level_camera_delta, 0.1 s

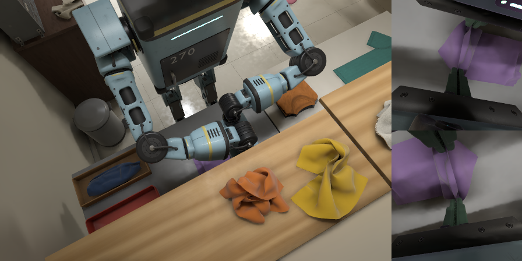R 137 971 251, 8 98 -18, 93 -1 35, 2. L 107 979 352, 13 96 -26, -94 3 -35, 2. Base. Camera 1045, -5 93 37, 100 6 0

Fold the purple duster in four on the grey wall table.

R492493499497500497501 L492494498497500497501 B500500500
